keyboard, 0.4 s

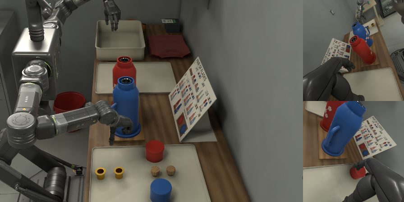R -95 1006 1186, 1 100 0, 60 0 80, 95, tips 15 -9 124, 24 101 126, 6 102 125, -10 40 66, -21 39 60. L -201 810 1921, 0 100 0, -51 0 86, 76, tips 15 -1 124, 24 -92 125, 7 -93 125, -10 -40 65, -21 -39 60. Base. Camera 1181, 2 57 82, 100 -4 0

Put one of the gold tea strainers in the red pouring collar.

R> a3 f69 s59 q1 j1
